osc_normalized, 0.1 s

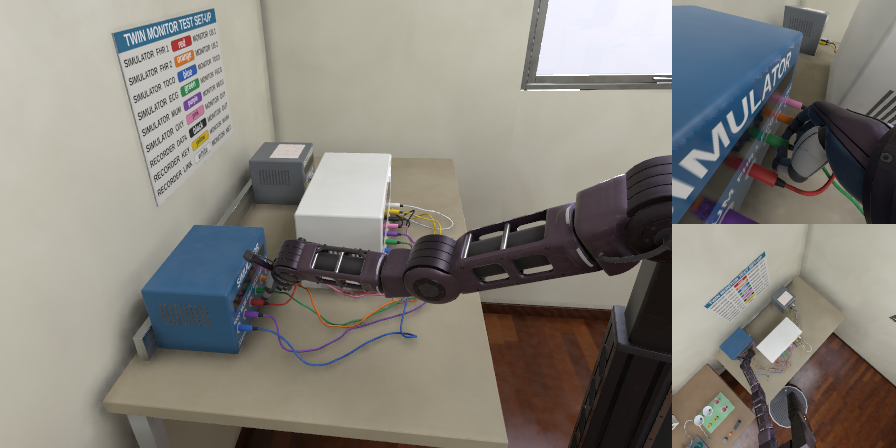R -28 -797 43, 19 -47 -86, -96 -27 -7, 1, tips 14 30 90, 15 49 92, 5 37 54, -8 34 49, -18 33 44. Base. Camera 628 -305 666, -78 -38 -49, -41 91 -4

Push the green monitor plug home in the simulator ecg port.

[0.003, 0.001, 0.002, -0.016, -0.004, 0.011, 0.99, 0.002, 0.013, -0.007, 0.002, -0.007, -0.007, 0.000, 0.006, -0.004, 0.000, 0.000, 0.000, 0.000, 0.000, 0.000, 0.000, 0.000, 0.000]
